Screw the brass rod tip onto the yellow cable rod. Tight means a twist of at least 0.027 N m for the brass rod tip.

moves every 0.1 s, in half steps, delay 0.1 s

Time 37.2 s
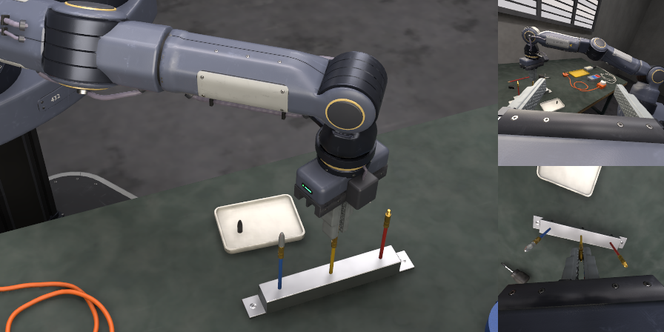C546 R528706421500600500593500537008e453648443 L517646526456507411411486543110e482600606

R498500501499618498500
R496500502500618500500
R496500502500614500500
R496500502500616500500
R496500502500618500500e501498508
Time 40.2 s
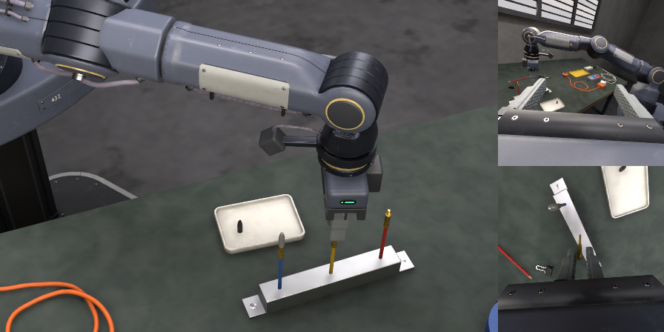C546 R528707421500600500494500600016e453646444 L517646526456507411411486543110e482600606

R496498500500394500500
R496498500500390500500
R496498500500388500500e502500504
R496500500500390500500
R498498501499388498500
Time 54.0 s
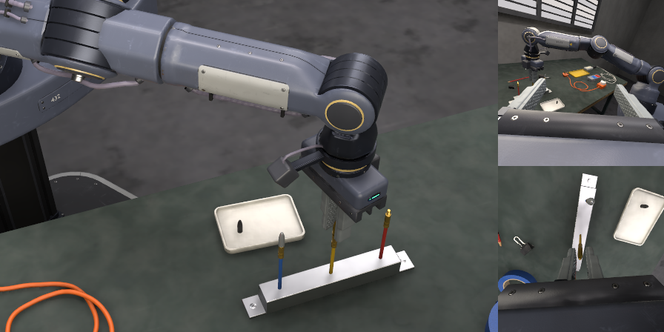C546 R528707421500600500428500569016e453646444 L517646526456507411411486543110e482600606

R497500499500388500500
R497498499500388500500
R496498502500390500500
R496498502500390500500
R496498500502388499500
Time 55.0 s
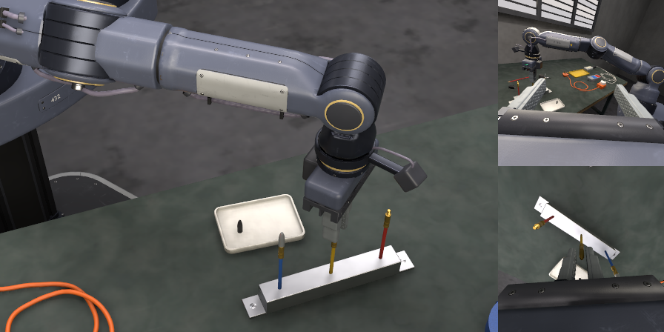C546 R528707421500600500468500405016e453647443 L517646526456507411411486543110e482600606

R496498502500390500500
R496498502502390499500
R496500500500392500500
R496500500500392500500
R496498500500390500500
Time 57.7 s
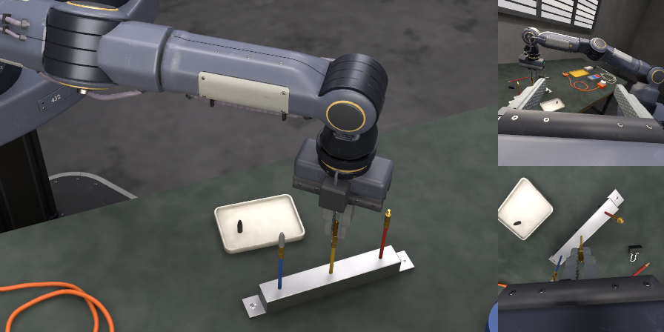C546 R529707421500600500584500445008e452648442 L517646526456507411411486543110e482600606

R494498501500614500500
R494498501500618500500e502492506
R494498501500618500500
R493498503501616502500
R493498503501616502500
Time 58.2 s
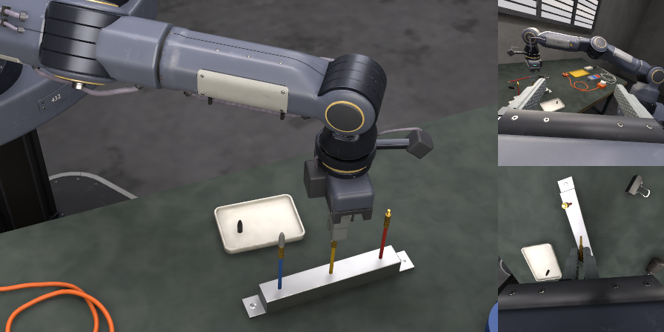C546 R529707421500600499494500400008e453646443 L517646526456507411411486543110e482600606

R493498503501614502500
R493498505500616500500
R493498505500616500500
R493498505503614501500
R493498505503616501500
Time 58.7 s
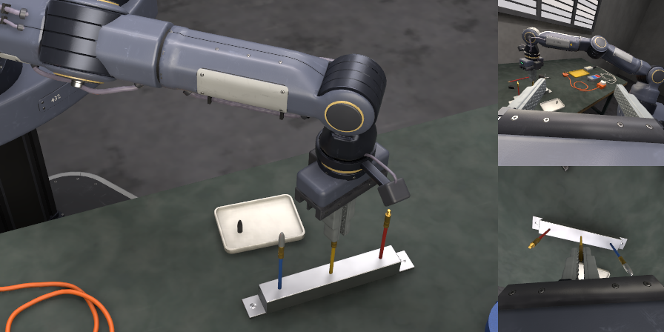C546 R529707420500600500406500465008e453646443 L517646526456507411411486543110e482600606

R494498507500616500500
R496498506500616500500
R496498506503614501500
R496498506502614499500
R498498505500614500500
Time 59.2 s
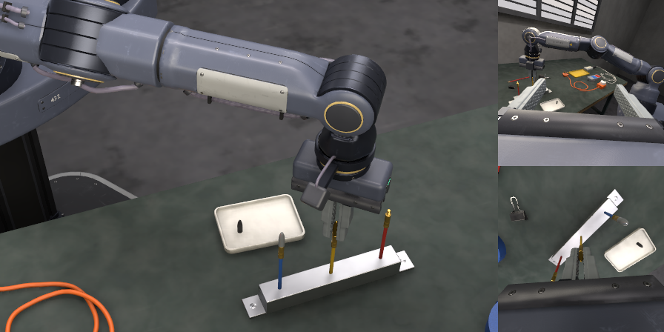C546 R528707420500600499422500563008e453646443 L517646526456507411411486543110e482600606

R498498505502616499500e509500511
R498498505502612499500
R500498504499586498500
R500498504500556500510
R500498504502528499508
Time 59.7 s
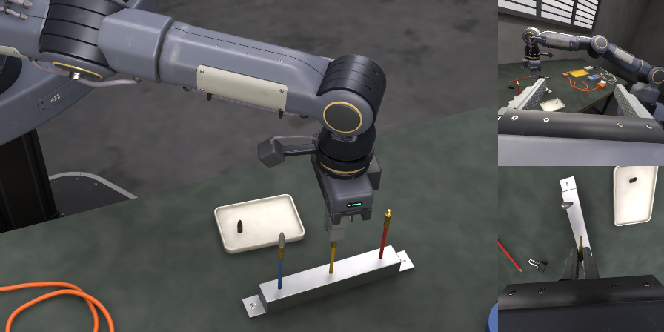C546 R528707421499600499491501600008e454645445 L517646526456507411411486543110e482600606

hold
hold
R496498500499492498500
R496498500500456500500
R495498498500414500500
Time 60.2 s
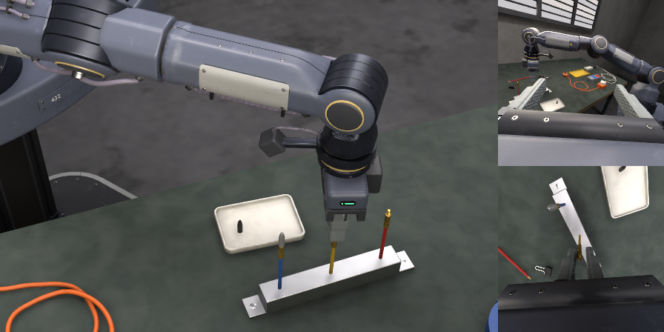C546 R528707421500600500487500599016e453645445 L517646526456507411411486543110e482600606

R496500500500394500500
R497498499500392500500
R496498502500390500500
R496500502500390500500
R496500500500390500500
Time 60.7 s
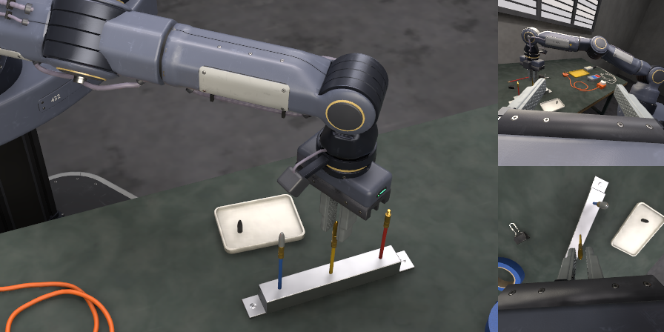C546 R528707421499600500415500553016e453646444 L517646526456507411411486543110e482600606

R497500499500388500500
R497498499502390499500
R496498500502392499500
R496498502500390500500
R496498502499390498500
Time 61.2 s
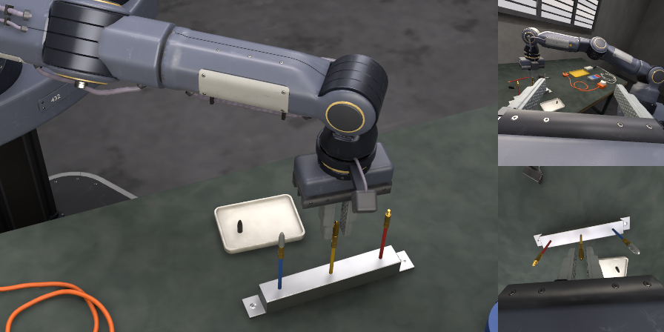C546 R528707421499600500414499449016e453647443 L517646526456507411411486543110e482600606

R496498502501388497500
R495498498500390500500e502500504
R497498499500388500500
R498498501500390500500
R496500500500392500500
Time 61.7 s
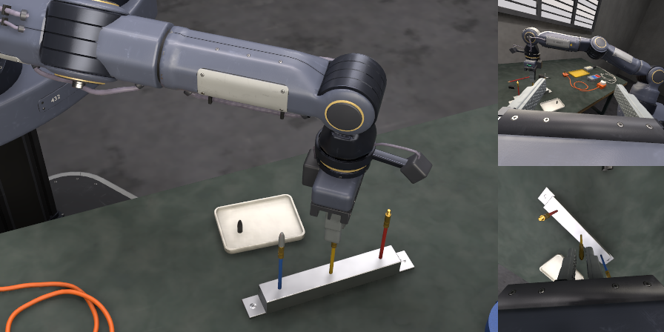C546 R528707421500600500487500401016e453647443 L517646526456507411411486543110e482600606

R496500500500388500500
R496498500502388499500
R496498502502388499500
R496498500500390500500
R496500500500388500500
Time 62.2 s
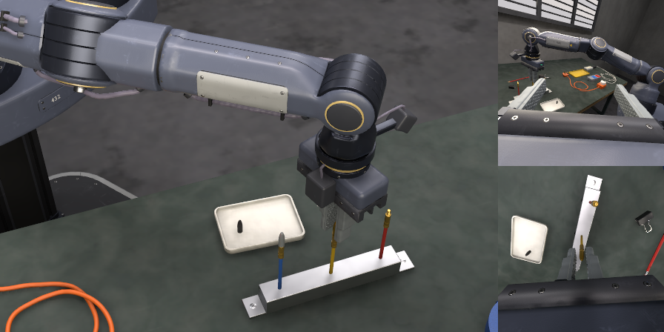C546 R528707421500600500576500435016e452648442 L517646526456507411411486543110e482600606

R496500500500388500500
R498498501500390500500
R498496501500390500500
R496498502500388500485
R496498500500390500500
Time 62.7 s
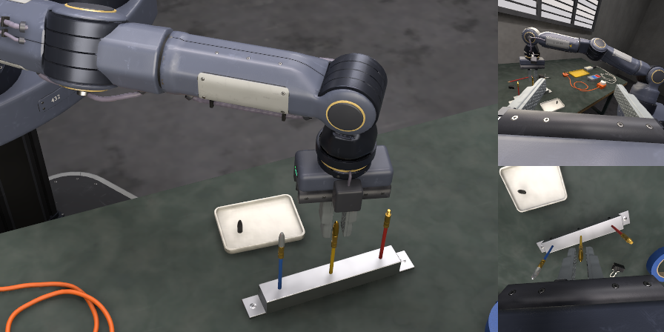C546 R528707421500600500592500538016e453649442 L517646526456507411411486543110e482600606

R496498500502396499500e502498504
R496500500502434499500
R498500501500472500500
hold
hold
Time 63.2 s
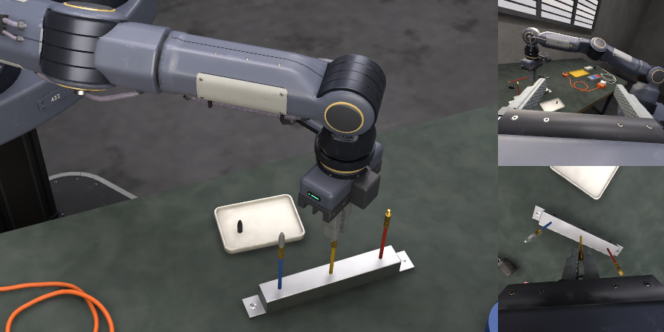C546 R528707421499600500562500578008e453648442 L517646526456507411411486543110e482600606

hold
hold
R498500501499548498500
R498500501499594498500
R498500501499614498500
R498500501500616500500
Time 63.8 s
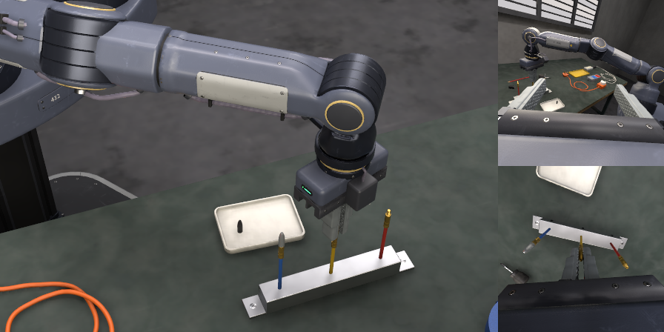C546 R528707421500600500593500536008e453648442 L517646526456507411411486543110e482600606

R498500501500618500500
R496500502500618500500
R496500502499618498500
R496500502500616500500
R496500500500616500500
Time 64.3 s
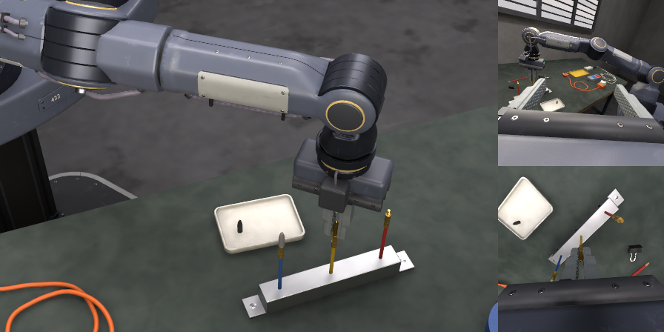C546 R529707421500600500584500445008e453648442 L517646526456507411411486543110e482600606

R494500502500616500500
R494500502500616500500
R494500502500616500500
R494500502500614500500e503496507
R494500502500616500500
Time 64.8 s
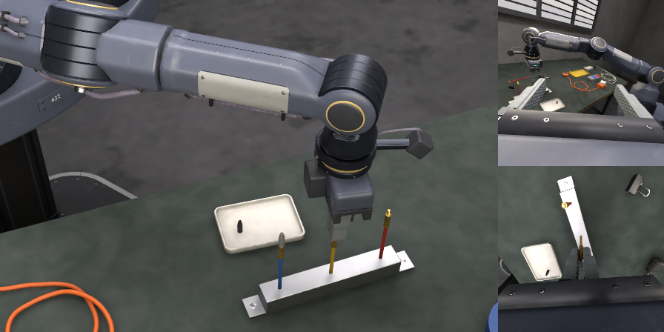C546 R529707421500600499494499400008e453647443 L517646526456507411411486543110e482600606

R494500502501614502500
R493500505503614501500
R493500505500614500500
R493500505500618500500
R495500504501614502500
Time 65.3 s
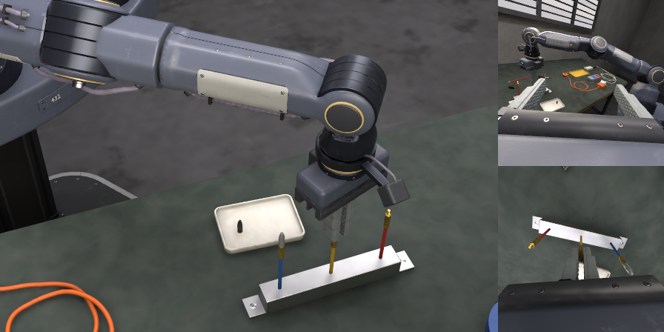C546 R528707420500600499411500455008e453646443 L517646526456507411411486543110e482600606

R496500506503616501500
R496500506500616500500
R496500506500618500500
R496500506502616499500
R498500505502614499500e504498509
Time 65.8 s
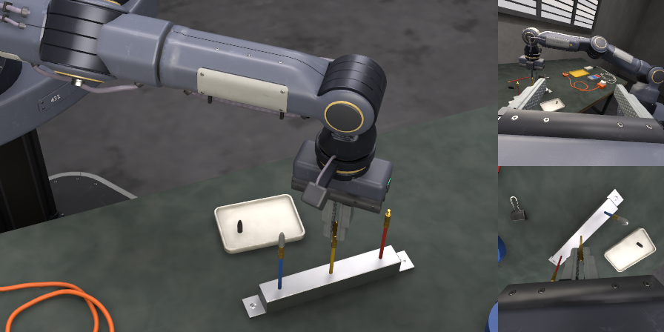C546 R528707420500600499417500556008e453646443 L517646526456507411411486543110e482600606

R498500505502612499500
R498500505500608500500
R498500505500584500500
R499500503502558499510
R499500503502528499508
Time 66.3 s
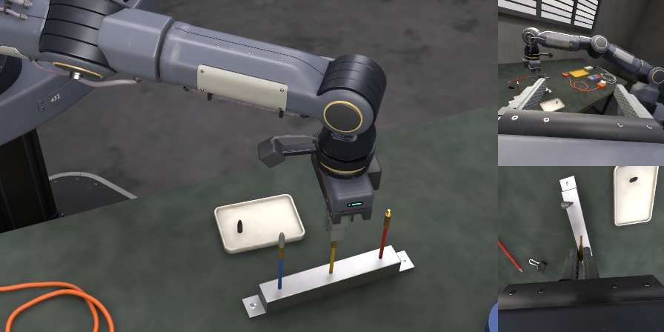C546 R528707421500600499491500600008e453645445 L517646526456507411411486543110e482600606

hold
hold
hold
hold
R496496500500492500500
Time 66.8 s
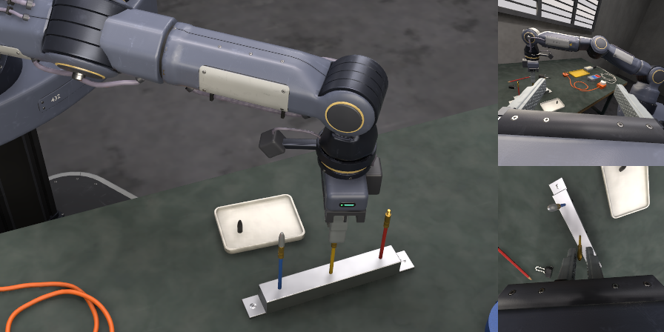C546 R529707421500600500499500600016e454646445 L517646526456507411411486543110e482600606

R496496500500456500500
R496498502500416500500
R496500500500394500500
R496500500500388500500
R496500500502388499500
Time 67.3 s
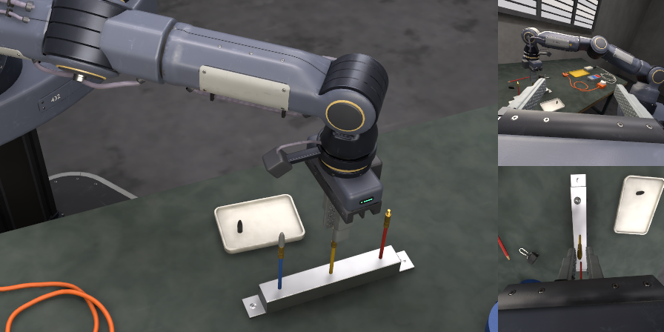C546 R528707421499600500443500582016e454646444 L517646526456507411411486543110e482600606

R496498500502388499500
R496498500499392498500
R496498502499392498500
R498498501500388500500
R497498499500390500500
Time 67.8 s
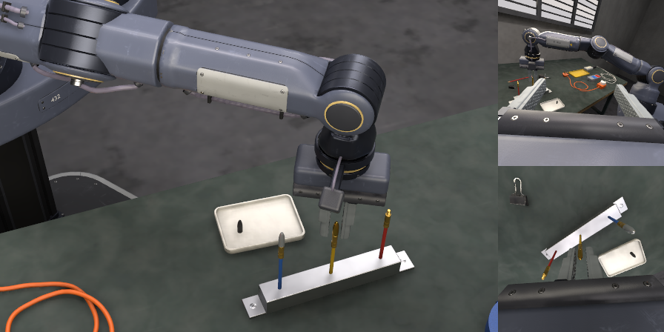C546 R528707421500600500401500486016e453647443 L517646526456507411411486543110e482600606

R498500501500388500500
R496498500500390500500
R496498502502390499500e500498504
R496498500502390499500
R497498499499390498500
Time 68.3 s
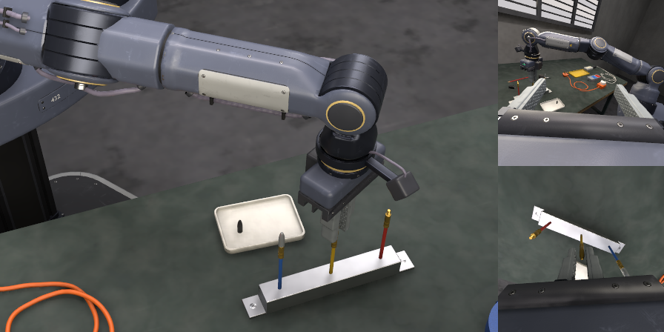C546 R528707421500600500458500409016e453646443 L517646526456507411411486543110e482600606

R496500502500388500500
R496498500500390500500
R496500502502388499500
R497498499500388500500
R496498500500392500500
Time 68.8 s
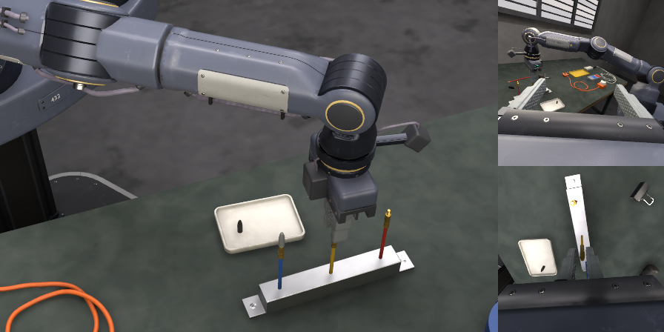C546 R528707421500600500546500411016e453647443 L517646526456507411411486543110e482600606

R496498500500390500500
R496498500502390499500
R496500500500390500500
R496500500500390500500
R497498499500390500500
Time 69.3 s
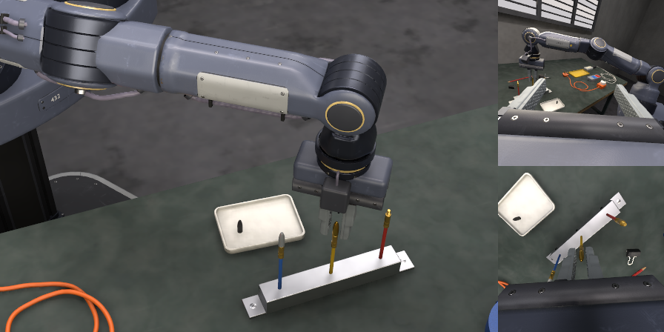C546 R528707421500600500600500500016e452648442 L517646526456507411411486543110e482600606

R498498501502390499485
R496498502500388500500
R496498500500398500500
R496498500500434500500
hold
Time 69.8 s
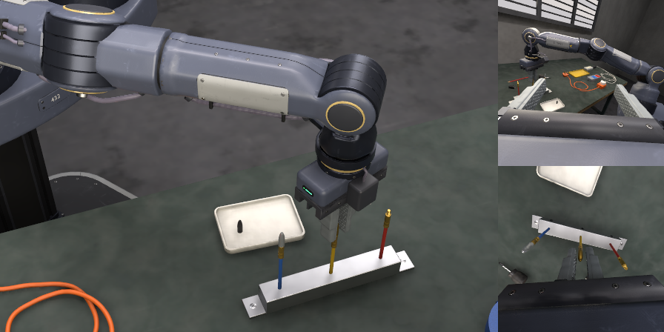C546 R528707421500600500566500575011e453649442 L517646526456507411411486543110e482600606

hold
hold
hold
hold
R496498502500542500500
R496498502500586500500
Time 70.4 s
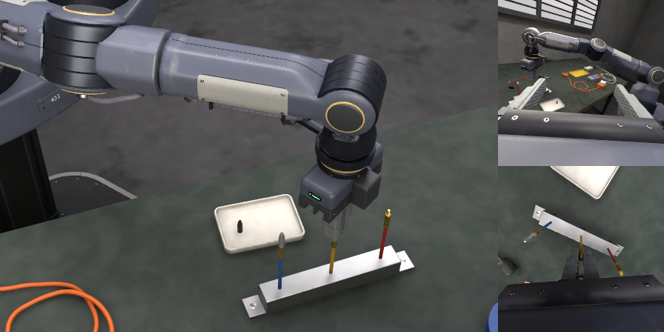C546 R528707421499600500577500564008e453649442 L517646526456507411411486543110e482600606

R496498502500606500500e501494508
R496498502499604498500
R496498502500604500500
R496498502500608500500
R496498502500608500500
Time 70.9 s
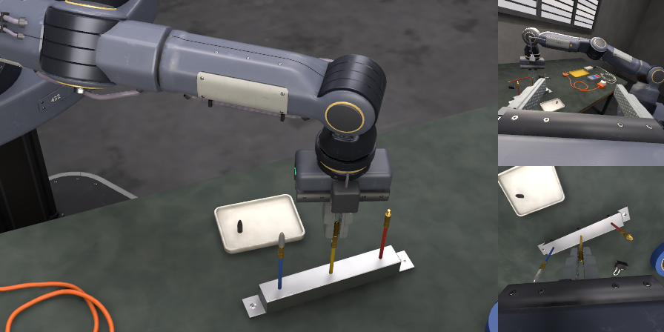C546 R528707421500600500597500474008e453648442 L517646526456507411411486543110e482600606

R496498502500606500500
R496498502500606500500
R496498502500606500500
R494498502500606500500
R494498502500606500500
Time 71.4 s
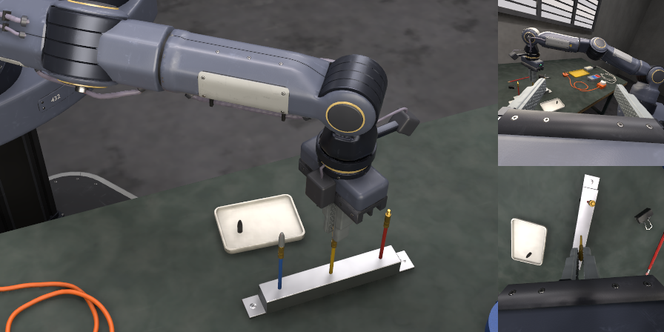C546 R529707421500600500542500409008e453648443 L517646526456507411411486543110e482600606

R494498502500604500500
R494498502500604500500
R494498502500606500500
R494498502500606500500
R495498504500606500500
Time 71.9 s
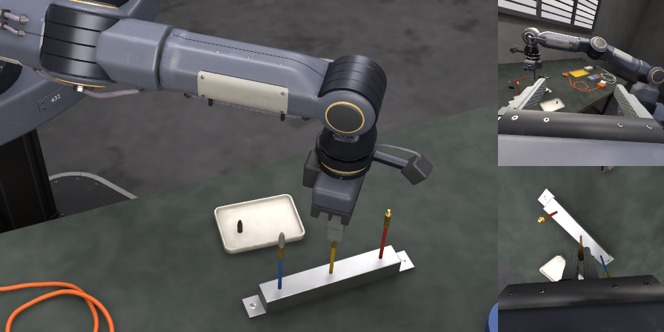C546 R529707421500600500450500413008e453647442 L517646526456507411411486543110e482600606

R495498504500606500500e506498508
R495498504500606500500
R495498504500606500500
R495498504502606499500
R495498504502606499500
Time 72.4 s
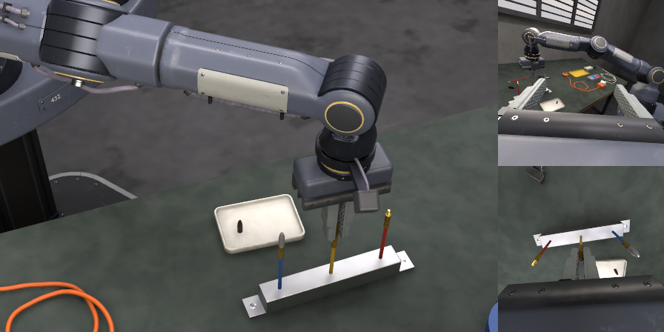C546 R528707421500600500400500492008e453646443 L517646526456507411411486543110e482600606

R495498504500606500500
R495498504501606502500
R497498503502598499500
R497498503502588499500
R497498503500582500500
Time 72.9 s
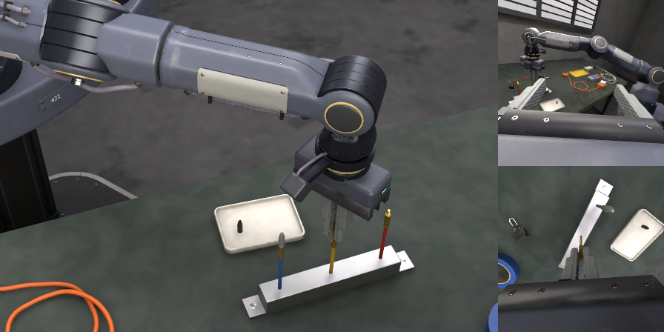C546 R528707421500600500438500578008e453646443 L517646526456507411411486543110e482600606

R497498503500578500500
R497498503500568500500
R497498503502560499500e504498509
R497498503502554499500
R497498503500548500500
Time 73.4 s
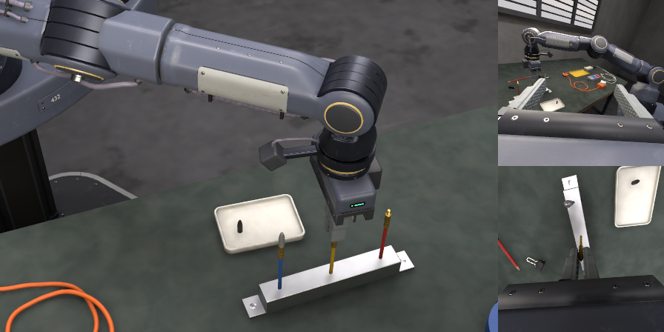C546 R528707421500600500490500600008e453645445 L517646526456507411411486543110e482600606

R497498503500530500500
hold
hold
R497498503502516499500
R497498503502530499500
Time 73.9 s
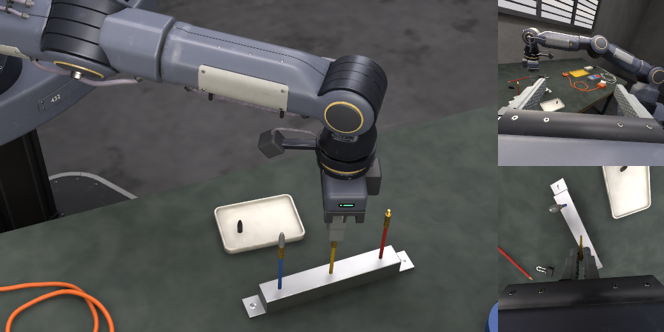C546 R528707421500600500507500600008e454645445 L517646526456507411411486543110e482600606

R497498503500524500500
R497498503500510500500
hold
hold
R496498502500500500500
hold
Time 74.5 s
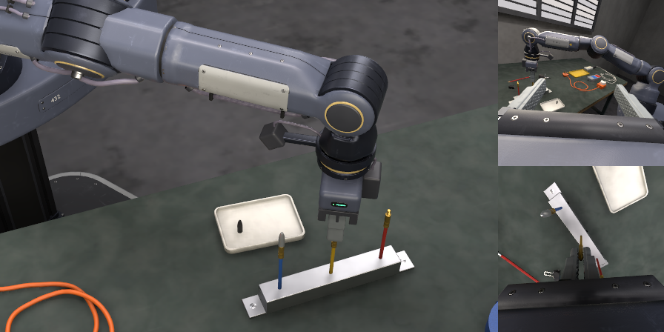C546 R528707421499600499515501599008e454645445 L517646526456507411411486543110e482600606

hold
hold
R496498502500500500500
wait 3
R496498502500498500510
R496498502500498500508
hold
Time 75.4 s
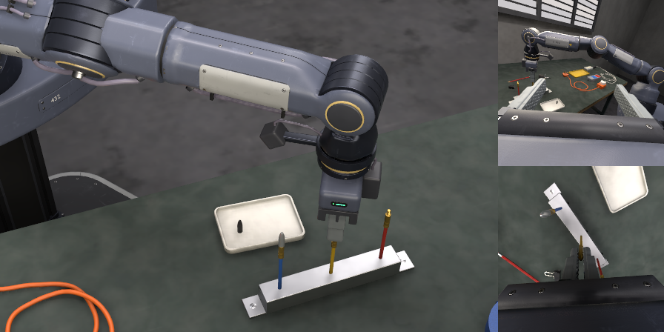C546 R528707421499600499516501599008e454645445 L517646526456507411411486543110e482600606

hold
hold
hold
R495500498502490499500
R496500500502450499500
R496498502501410497500
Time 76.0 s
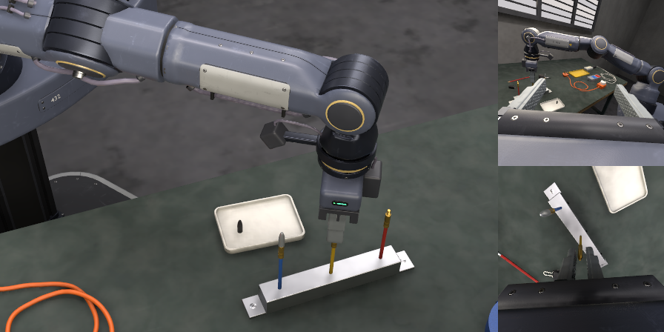C546 R528707421499600500501500600016e454646445 L517646526456507411411486543110e482600606

R496498502499392498500
R496498500500400500500
R497498499500438500500
R498498501500478500500
R496498500500496500500
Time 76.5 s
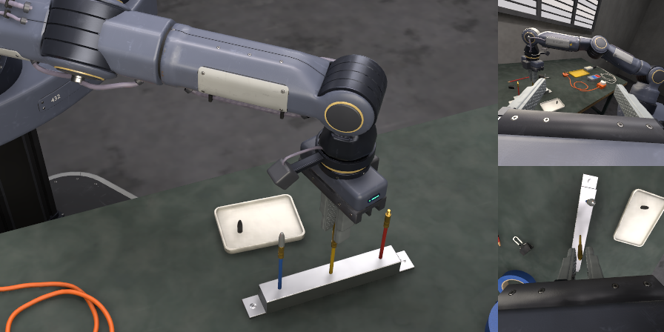C546 R528707421500600500439500579016e453646444 L517646526456507411411486543110e482600606

R496500500500500500485
R496498500
hold
hold
hold
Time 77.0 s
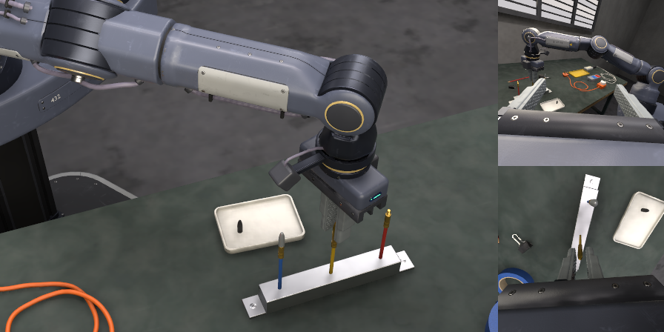C546 R529707421500600500439500579008e453646444 L517646526456507411411486543110e482600606

hold
R494500502500506500500
R494500502500532500500
R494500502500556500500
R494500502502564499500
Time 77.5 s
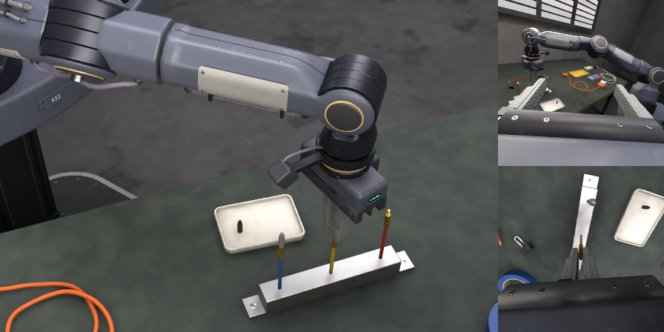C546 R529707421500600499451501587008e453645444 L517646526456507411411486543110e482600606

R494500502502562499500
R494500502503554501500
R495500504501546502500
R497498503500528500500
R497498503500510500500
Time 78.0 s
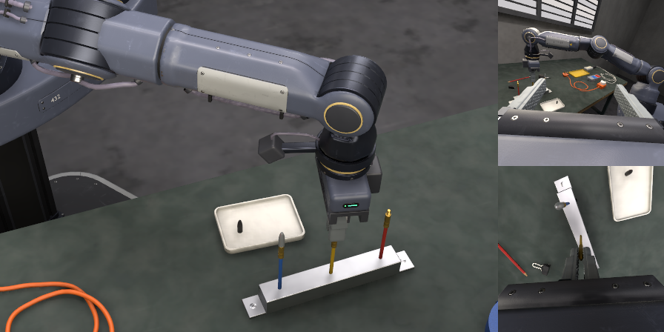C546 R528707421500600500497500600008e453645444 L517646526456507411411486543110e482600606

hold
hold
R495498504502500499514
hold
hold
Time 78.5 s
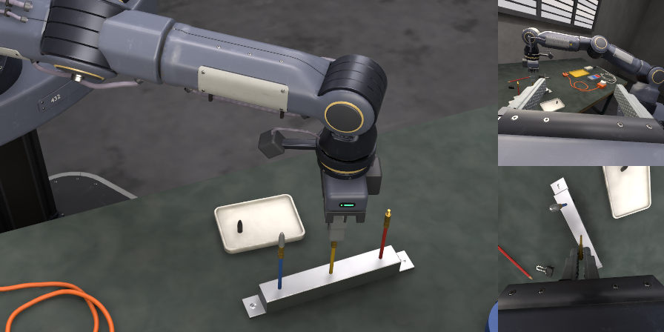C546 R528707421500600500499500600008e453645444 L517646526456507411411486543110e482600606

hold
R496498502
hold
R496496500500500500503
R496482500
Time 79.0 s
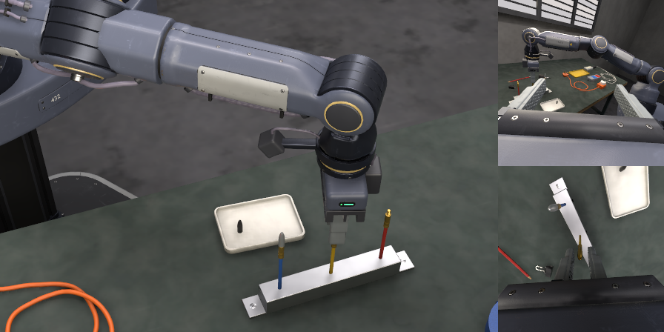C546 R528707421500600500499500600025e453645444 L517646526456507411411486543110e482600606

R496464500499500498506
R496444500498496496500
R494432501494492492505
R489432505491484484500e453414481
R481438506489478479505
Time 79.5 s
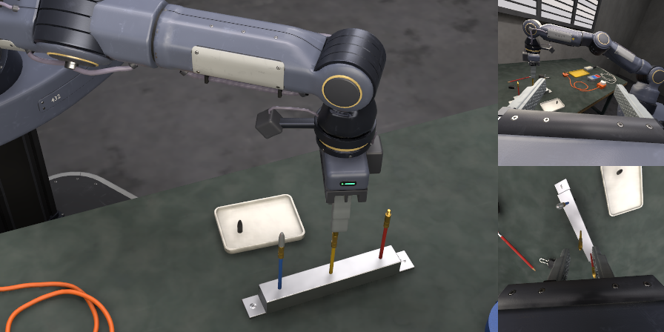C546 R528695421504600497495503600036e448633442 L517646526456507411411486543110e482600606

R469448509488476477500
R461458515485476476506
R452468520485476476500
R449476524484476478505
R447484523482478479500
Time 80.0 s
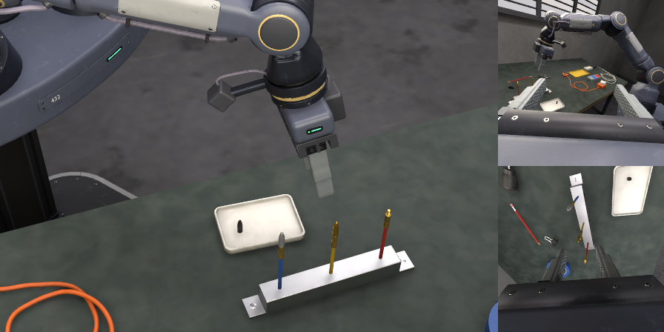C546 R519684425527596488476519595051e425610437 L517646526456507411411486543110e482601606

R448488522483480481503
R454492520487482484500
R464492518489486489500
R480496509493492494500
hold
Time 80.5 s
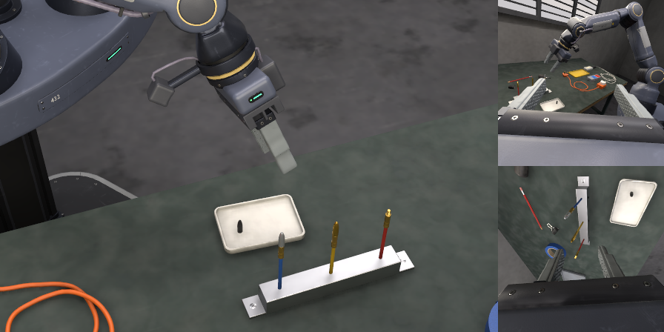C546 R509681430543588481465536586055e411600439 L517646526456507411411486543110e482601606

hold
hold
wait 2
R499498498
hold
R499498498
